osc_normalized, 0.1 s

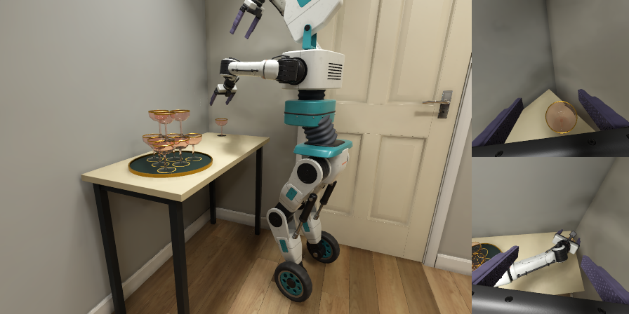R 458 59 1384, 59 7 -80, 7 -100 -4, 128. L 727 -39 993, 72 -24 -65, -32 -95 0, 112. Base. Camera -525 1229 1114, 63 -73 -28, -76 -66 0

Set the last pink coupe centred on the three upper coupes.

[0.000, 0.000, 0.000, 0.000, 0.000, 0.000, -1.00, 0.011, -0.037, -0.124, 0.001, 0.001, -0.014, -0.76, 0.000, 0.000, 0.000]
